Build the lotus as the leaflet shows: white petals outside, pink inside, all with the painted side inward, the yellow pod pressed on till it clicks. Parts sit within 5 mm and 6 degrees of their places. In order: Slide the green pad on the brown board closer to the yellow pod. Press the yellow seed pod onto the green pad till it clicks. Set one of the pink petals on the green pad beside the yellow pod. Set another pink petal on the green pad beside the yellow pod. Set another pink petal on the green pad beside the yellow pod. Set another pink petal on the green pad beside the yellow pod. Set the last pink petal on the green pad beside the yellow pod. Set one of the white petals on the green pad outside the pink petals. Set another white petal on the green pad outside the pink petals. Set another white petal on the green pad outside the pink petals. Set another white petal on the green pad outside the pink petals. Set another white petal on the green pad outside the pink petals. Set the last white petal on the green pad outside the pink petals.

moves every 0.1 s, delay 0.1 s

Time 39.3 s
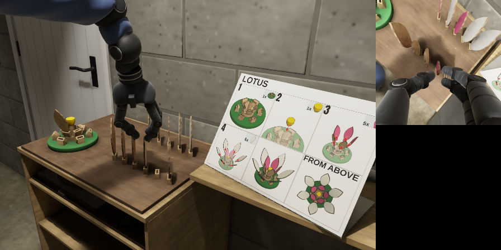C523 R470592455506596527600493504014t500481676i515518678m485518678e386486355

R499498501
hold
hold
R499499502
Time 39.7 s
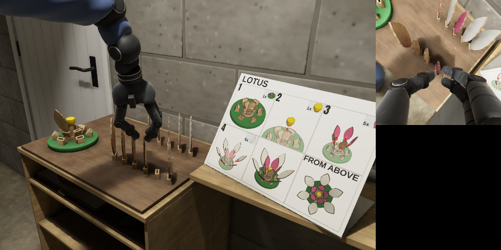C523 R470592455507596528600492504014t500481676i515518678m485518678e386487355

hold
hold
R499499501
R499505503500500501500
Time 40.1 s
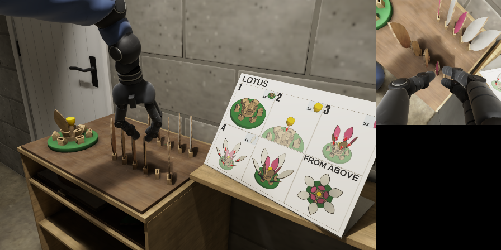C523 R470593455507596527600492504014t500481676i515518678m485518678e386487355

R500513505
R500519507
R500520507t500503500i500496500m500496500
R500517506500500500500t500504500i500495500
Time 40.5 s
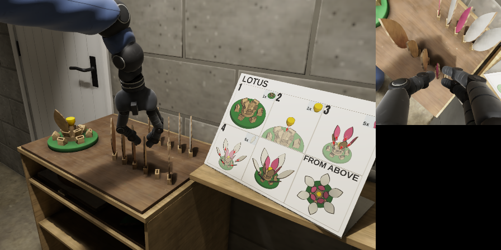C523 R470599458505596528600493504014t500481676i515518678m485517678e388489357

R500513505t500504500m500496500
R499506503t500504500i500495500m500495500
Rt500504500i500495500
Rt500504500i500495500m500495500
